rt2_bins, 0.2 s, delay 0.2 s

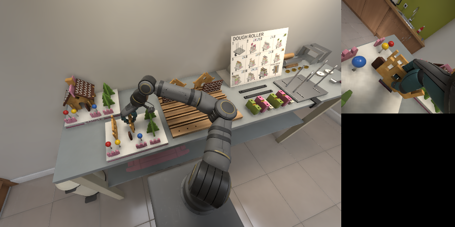R 427 199 927, 1 1 -100, 0 100 1, 4, tips 12 33 104, 17 48 105, 3 49 105. Base. Head -18 52. Camera 11 135 1468, 59 -19 -79, -31 -95 0

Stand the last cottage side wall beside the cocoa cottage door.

0 128 128 127 131 127 130 255 128 128 128 128 128 128 128 128 128 128 128 128 128 128
